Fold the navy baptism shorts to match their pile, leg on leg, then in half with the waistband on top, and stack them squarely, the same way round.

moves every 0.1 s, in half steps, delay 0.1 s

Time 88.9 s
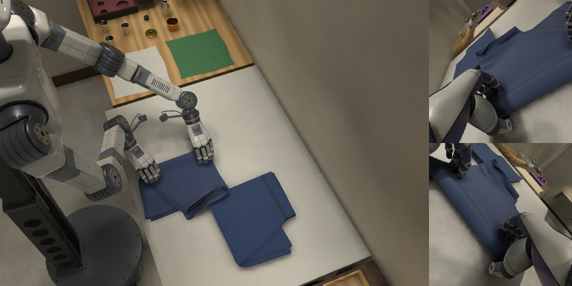C556 R432884476510599490571486431056t515511624i521583626m504583625r487583621l472586609e410809422 L478884494505599487460514590057t515489624i521417625m504417625r488416622l472415609e403793534

hold
Lm499500501
Lt501501500
Ri500500499
Rt500498501
Lm500499500
Rt501498501
Rt500503500i500494501m500495500r500495500l500495500 L500506500t500495501i500505500m500505500r500505500l500505500
R502506496 Lt500495500
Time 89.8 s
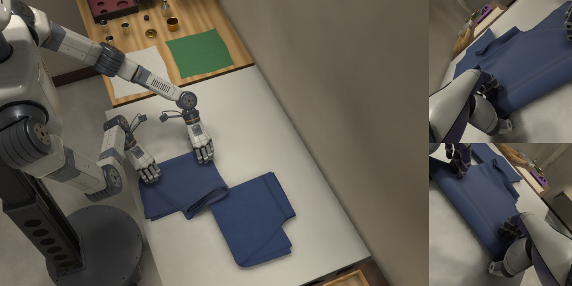C556 R432884476509599491571487431056t515512625i521583625m504583625r487583621l472586609e410809422 L478884494505599487460514590057t515489624i521417625m504417626r488416622l472415609e403793534

R504504495t500503499m500495500r500495500l500495500 L500506497i500505500m500506500r500505500l500505500
R505504494t500504500i500495500m500495500r500495500l500495500 L501506494i500505500m500506500r500505500l500505500
R506504495t500504500i500494500m500495500r500495500l500495500 L501504494t500495500i500505500m500506500r500506500l500505500
Rt500504500i500494500m500495500r500495500l500495500 L502504496497500500500i500505500m500506500r500506500l500505500
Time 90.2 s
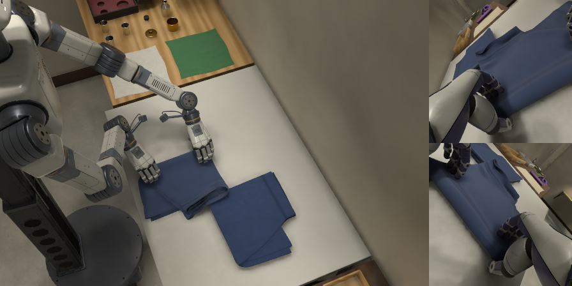C556 R432884476510599491571487431048t515514624i521577626m504577625r488577622l472579609e410809421 L478884494505599487460514590048t515486624i521423626m504424626r488422622l472422609e404793533

R504504495498500497500t500505500i500494500m500495500r500495500l500495500 L500504497t500495500i500506500m500506500r500506500l500505500
R504504495t500505500i500494500m500495500r500495500l500495500 L500504497t500495500i500506500m500506500r500506500l500505500
R504506495t500505500i500493500m500495500r500495500l500495500 L500506497499500498500t500495500i500506500m500506499r500506499l500505500
R504506495497500500500t500505500i500493500m500494500r500495500l500495500 Lt500495500i500506500m500507499r500506499l500505500
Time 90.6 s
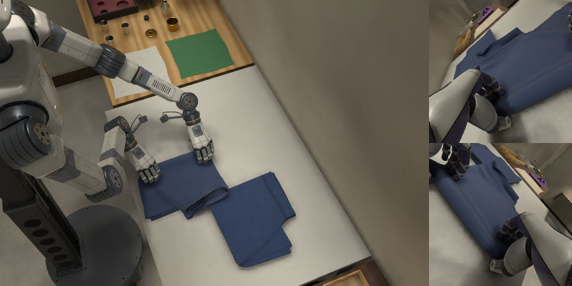C556 R433884475511599490571485431039t515517625i521571626m504572626r488571622l472572609e410809421 L478884493506599486460515590038t515482624i521429626m504430626r488430622l472428609e404793532

R504504495t500506500i500492499m500494500r500495500l500495500 L500506497497500500500t500494500i500507500r500506500l500505500
R504506495496502498500t500506500i500491499m500494500r500495500l500495500 Li500507500m500506500l500505500
R505506496t500506499i500492499m500494499r500495500l500495500 L500506497497500500500t500493500i500508500m500506500r500505500l500506500
R502506496497500500500t500507499i500493499m500493499r500495500l500495500 L500506497t500495500i500509499m500506500r500506500l500506500
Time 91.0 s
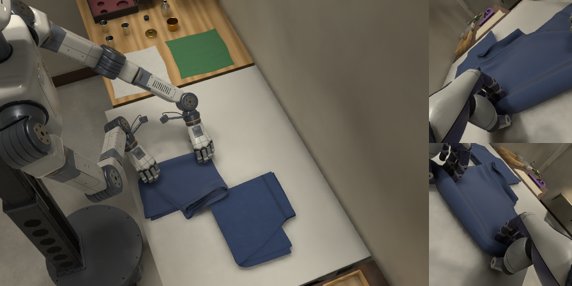C556 R434884474512599489571484431030t515521625i521565626m504567626r488564622l472566609e411809421 L479884492506599484460517590031t515481625i521434626m504435626r488437622l472435609e405793531

R504506495497500500500i500492499m500494499r500495500l500495500 L502506499497500500500t500497499i500510498m500507499r500506500l501506500
R502504496496500498500t500506500m500494499r500495500l500495500 L502508499497500500500i500505499m500507499r500506500l501506500
R502504496498500497500t500506500i500493499m500494499r500495500l500495500 L500508500497500500500t500497499m500507499r500506499l500506500
R502506496498500497500t499506500i500496500m500494500r500495500l500495500 L500506500499500498500t500493499i500504499m500501499l500503500
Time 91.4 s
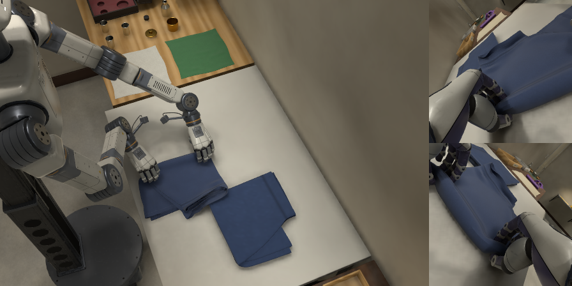C556 R435884474513598487570481431020t516525624i521560626m504562626r487558622l472559609e410809422 L479884491507598482460519590026t515481625i521440626m504441626r488443622l473442609e405793529

R502506496496500498500t499507500i500498500r500494500l500495500 L500506500496500498500t501479496i499510497m501504498
R502506499496500498500t499503499m500494499r500494500l500495500 L500506500496500498500t502466490i499517493m501508496
R502506496t499507499i499494499m500497499 L500506500497500500500t503462486i498520491m501510495r500502500l500501500
Rt500520494i499487496m500493497 Li498520492m500510496r500503500l500502500
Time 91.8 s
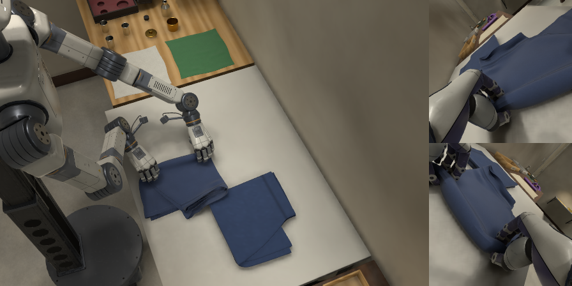C556 R435884473516598485570478432015t516528625i521558626m504559626r487552622l472553609e410809423 L479884490509597479461523589011t516470623i521444625m504443625r488447622l473445609e405793528

Rt502532488i498481492m500490495 Li500520492
R500508497t503537484i498478490m500488495r500498499 Lt503472489i502521492m500510497r500504500l500502500
R500508497498500501500 L500506503t502471488i498522491m501510496r500505499l500503500
Ri500478490r501497499l500499500 Lt501470487m501510496l500504500
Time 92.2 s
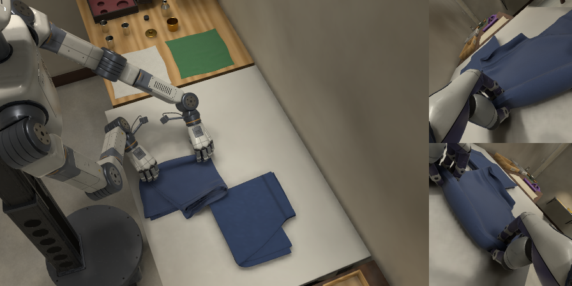C556 R436884473516597484570477432005t517535624i519556626m504555625r487551623l472551609e410809423 L480884490509597479461523589006t518467622i523445626m504446624r487448622l472447609e406793528

Rt502533484i498476490m501489495r501496499l501498500 Lt502469487i498524490m501511496
Rt501533484i497476490
R499508498 Lt502468486i498524489m501512495
Rt502534484i498475489m502488495l500499500 Li498525489
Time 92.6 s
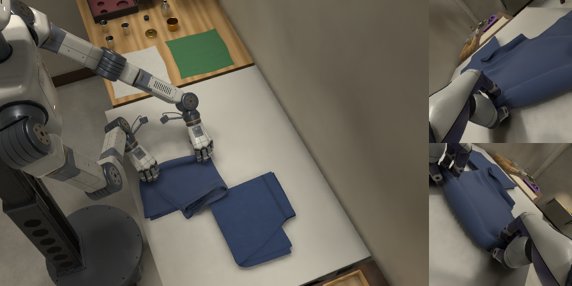C556 R436884473517597484570477432004t518536624i521556627m503555625r487550623l473550609e410809423 L480883490509597479461523589006t517467623i521445627m504447625r487450622l472451609e405793528

Lt502467485i497525489m500512494
Rt501535483i497475489
R498500497t501535483m500488494 L500502503t502466485m501512495
R498490494504500505500 L502492499504498502500i497525489m503512495
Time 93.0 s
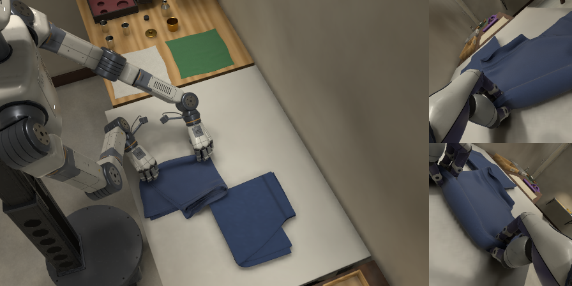C556 R435884473517597484570477432004t519536624i522555627m505554626r487550623l473549609e410809423 L480883490509597479461523589005t517467623i521446627m502448625r487451622l472451609e405793528

R500480490505500506500i497475489 L504480495507498502500
R500470487505500506500m501488494 L503468490508500501500t502465484i497525488m499513494
R502462483505502506500i497475488 L505460486507500502500t502464484
R505458481505502506500t502536482 L507458482507500502500
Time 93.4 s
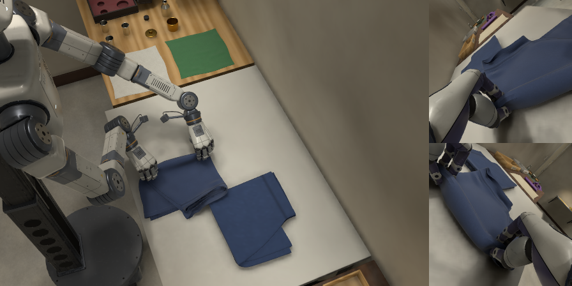C556 R436879471513598487570482431003t518535624i521554627m503553626r487549622l473549609e412809418 L480879489508598483460519590004t517468624i522448626m503450626r487451622l472451609e403794535

R509460478505500506500 L510458480507500502500t503463483
R510462477505500506500 L513460480507500502500i497525488
R509466476504500505500e506500458 L513462477505500504500
R509468476505500504500e477512460 L515464476505500504500
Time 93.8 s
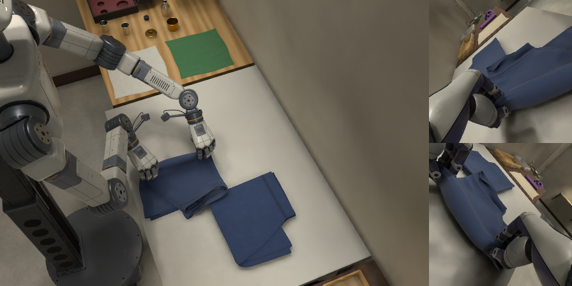C556 R437871467509599491571487431003t519535624i522554627m503553626r487549622l473549609e416809410 L482871485506599488460514591004t517468624i521447626m502450626r487452622l472451609e404791540

R506472475e459516463 L513468477504500502500m503512494
R507476477502500503500e464512470 L511472479506498501500
R505486484e478506481 L507484487
hold
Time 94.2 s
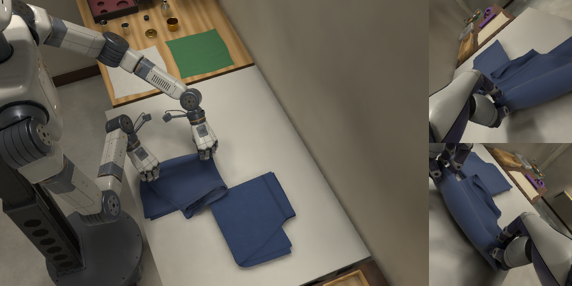C556 R439865462507600493571490430003t519535624i522554627m503553626r487549622l473549609e411811402 L483865480504600491459510591004t518468624i522448626m509450626r487452622l472451609e407788540

hold
L504498502
hold
R499498498 L502494499
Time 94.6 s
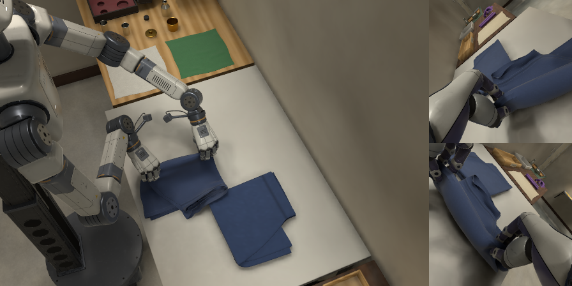C556 R439865462507600493571491430003t519535624i522554627m503553626r487549622l473549609e409811401 L484865480504600491459510591004t518468624i522448626m508450626r487452622l472451609e408787540

R502488496e479506496 L504486495
R507478492e462512494 L506476491
R506470491501500502500e454512492 L507468490
R506466488503498500500e458510492 L508466491
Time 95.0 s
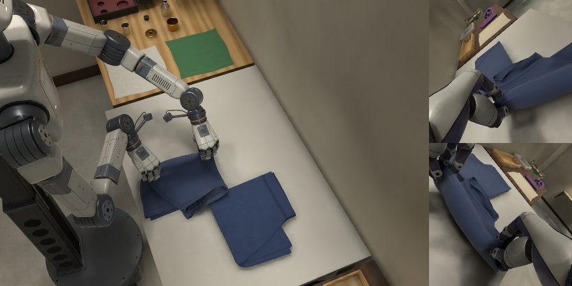C556 R440862461506600493571491430003t519535624i522554627m503553626r487549622l473549609e406812400 L484862478504600491459510591004t518468624i522448626m508450626r487452622l472451609e408786541

R509464488e461508492 L508462491501498502500e514476512
R510464487500496500500e465506497 L510462493501496502500
R512462489e467506500 L511458494
R511458492500496500500e470506503 L509456498500496500500
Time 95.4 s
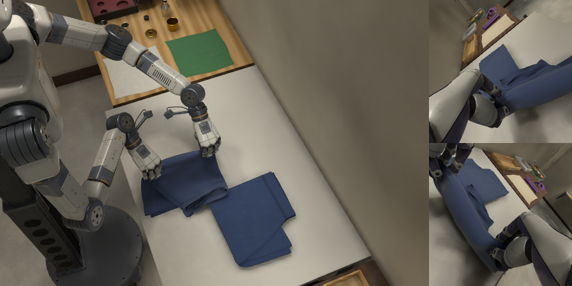C556 R442854458506600495573492432003t519535624i522554627m503553626r487549622l473549609e398814399 L486854477504600492458509590004t518468624i522448626m508450626r487452622l472451609e410782543

R511454494500494500500e470506507 L508454504500494500500
R510454497500492500500e474504512 L508452507500492500500
R513450497499492498500e478502514 L508448511500492500500
R516446498499490498500e487502515 L509444516500490500500
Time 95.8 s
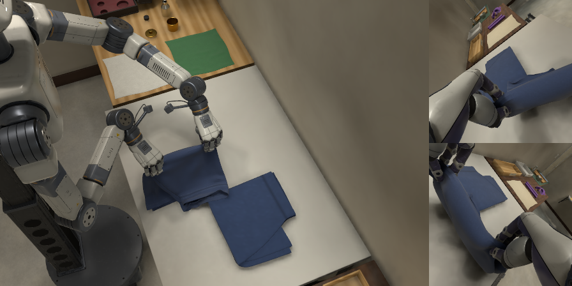C556 R444845457506600495576493435003t519535624i522554627m503553626r487549622l473549609e392815400 L488845477504600492454509588004t518468624i522448626m508450626r487452622l472451609e412778547

R520442500500486500500e495502514 L511442521501486502500
R521444501500484500500e504500512 L513442523501484502500
R526446501500484500500e515498506 L512446526500482500500
R527452502500482500500e522496503 L511452527500482500500
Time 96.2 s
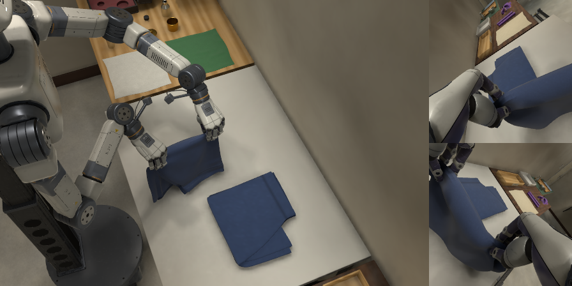C556 R449834457507600496582492443003t519535624i522554627m503553626r487549622l473549609e391815403 L490833482504600493446508583004t518468624i522448626m508450626r487452622l472451609e412773554

R528458501500480500500 L510458530500480500500
R530464503499478498500 L510464533500478500500
R531468504499478498500 L508468534500478500500
R532472506499476498500 L506470538499476498500
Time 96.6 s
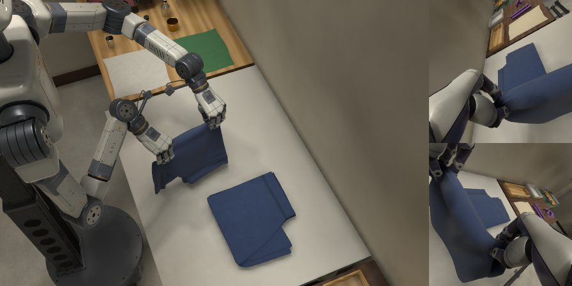C556 R455825458508600496589492455003t519535624i522554627m503552626r487549622l473549609e396814402 L492825488506600494434508575004t517468624i522448626m508450626r487452622l472451609e411768559

R534474509500474500500 L506472541499474498500
R536474510500472500500 L504474545499472498500
R538476514499470498500 L502476546499470498500
R538478514500470497500 L500480546499470498500
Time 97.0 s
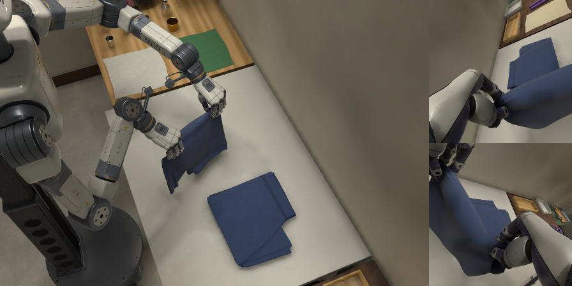C556 R462820460508600497596491472003t520535624i522554627m503552626r487548622l473549609e403813401 L493820496508600494421510561004t517468624i522448626m508450627r487452622l472451609e407766565

R539482515500470497500 L498482544499470498500
R541482517500470497500 L498484544499468498500
R541486517500470497500i497475489e539486482 L497486542499470498500
R542488516500470497500 L497488542499470498500e481500517
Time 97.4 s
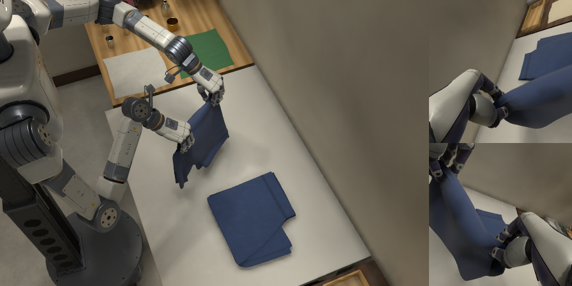C556 R470816463511599499599489493003t521535624i522554627m503552626r488548622l473549609e410811398 L493816505510599495410511542004t516468624i522448626m508450627r487451622l472451609e402766570

R541492517500470497500 L496490538499472498500e482500516
R541492517500472497500t500537482 L497492535499472498500e483504511
R540494520500472497500 L495494534500472497500e483508508
R540494520500472497500 L496494531500472497500t504463483
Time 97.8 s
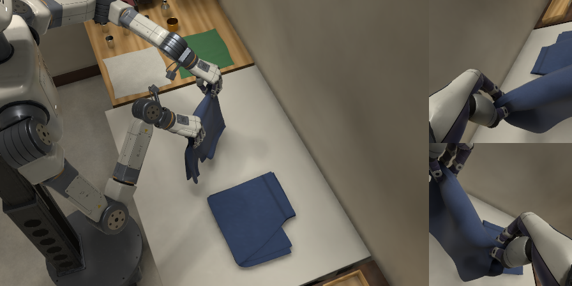C556 R478815467512599501598488513002t521535625i521553626m503552625r488548622l473549609e417808395 L492814513512599496404513524004t516468624i522448626m509450627r487451622l472451609e398767573

R540496520502474499500m501489494 L496496528500474497500
R539496518502474499500 L496494528500474497500
R537496519502474496500m502489495 L495494526500474497500
R537496522502476496500i497475488 L494496525499476498500
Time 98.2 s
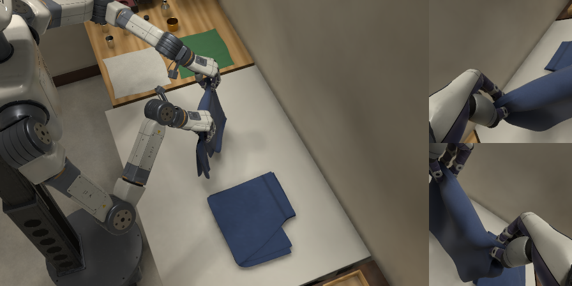C556 R486814472513599504594486532002t521535625i521553626m501551625r488548622l473549609e423804394 L491813519515599499401515505004t515468624i522448626m509450627r487451622l472451609e396769574

R536496520503476498500 L495496524499476498500
R536496520502476499500 L496496521500476497500
R534498522500478497500 L496496518502476499500
R534498522502478496500 L496498518502478499500
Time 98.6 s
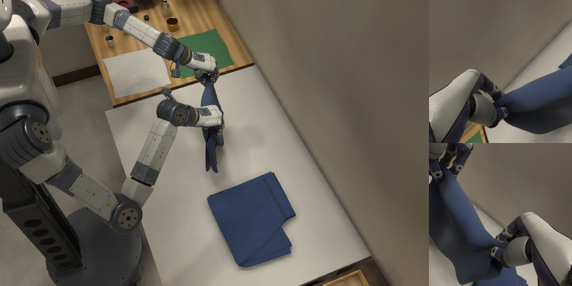C556 R494813476514599507587484547002t522535625i522553627m503551626r488547622l473549609e429801393 L491813524516599501402516488004t515468624i522448626m509450627r487451622l472451609e394771574

R531498521503480498500 L496496518500480497500
R529498521503480498500 L495498516500480497500
R526498521502482499500 L495498514500480497500
R525500519502482499500 L496498511502482499500e503502498
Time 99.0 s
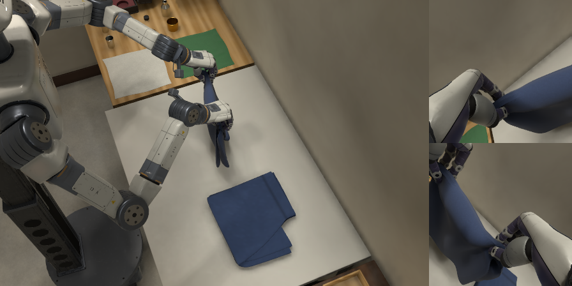C556 R500813481514598510579482559001t523535625i522553627m504551626r488547622l473549609e434798394 L490812527517598504405518474004t514468624i522449626m509450627r487451622l472451609e393773573

R525498519502482499500 L497498510502484499500e503502498
R523500517502484499500 L497498510502484499500e503502498
R519498515503486498500 L496500508500486497500
R515498513503488498500 L498498507500488497500
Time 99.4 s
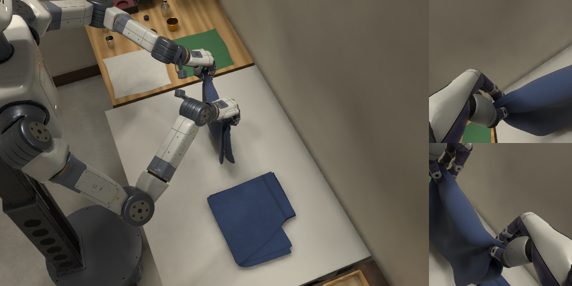C556 R505813485514598513571481568001t523535625i522553627m504550626r488547622l473549609e438795395 L489812530518598507409519463003t514468624i522449626m509449627r487450622l472451609e394773572

L498498504
hold
hold
hold
